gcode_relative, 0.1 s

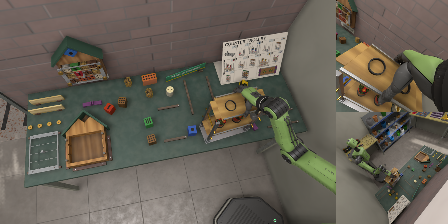R 630 -291 409, 13 2 -99, 87 -49 10, 96, tips 18 -17 121, 21 111 121, 4 109 125, -12 109 122. Base. Camera 585 269 1381, 26 -28 -92, -75 -66 -1

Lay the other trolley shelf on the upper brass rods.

G91 G1 X-0.4 Y0.0 Z-2.9 A0.1 B0.2 C-0.2 S96.0
